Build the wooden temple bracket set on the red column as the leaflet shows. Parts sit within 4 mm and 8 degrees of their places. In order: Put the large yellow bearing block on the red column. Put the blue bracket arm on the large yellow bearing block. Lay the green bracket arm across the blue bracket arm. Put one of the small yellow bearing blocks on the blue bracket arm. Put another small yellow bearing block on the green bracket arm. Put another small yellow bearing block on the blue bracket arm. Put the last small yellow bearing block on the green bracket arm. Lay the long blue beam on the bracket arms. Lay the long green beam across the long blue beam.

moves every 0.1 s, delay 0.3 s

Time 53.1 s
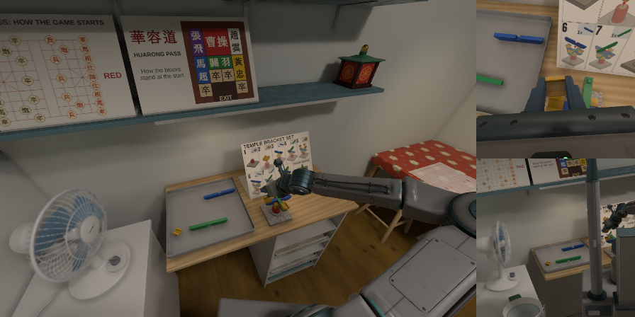C537 R536642388464574557585500553027e619573301

R543512505500511499500e508506485
R527519503500507500500
R511522502500503500500
R502519501
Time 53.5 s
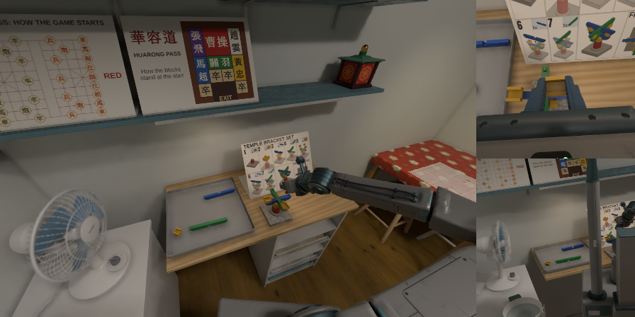C537 R557642390476574562593499537027e624572288

R499512500
R500505499
hold
hold
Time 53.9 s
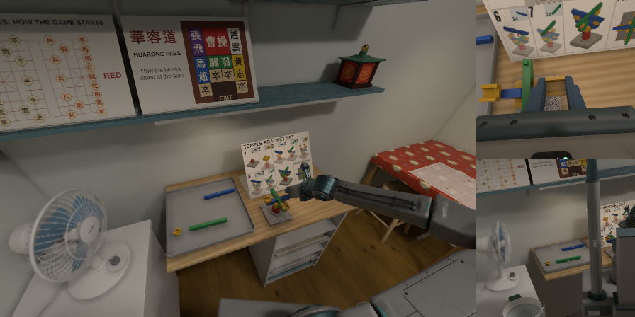C537 R563649391479574563595500532027e626577288

hold
R500501501
R501503502
R501505502
R500505501
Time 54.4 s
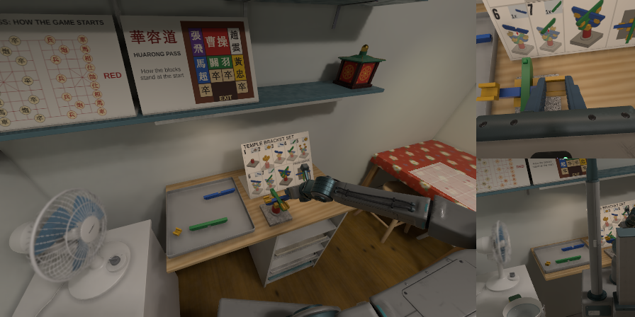C537 R562650391479574563595500533027e626577288

R499505500
R498505500
R499505500
R499504500
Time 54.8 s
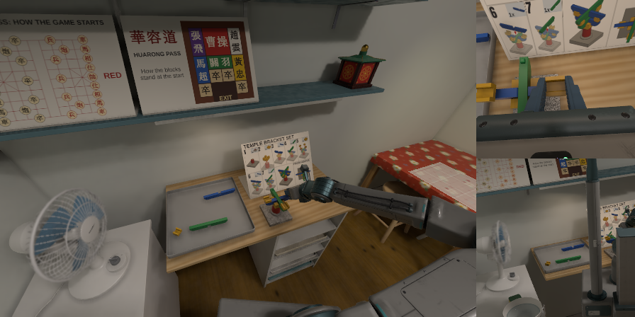C537 R563652392479574563595500532027e627579289

hold
hold
hold
R501500500499500500511
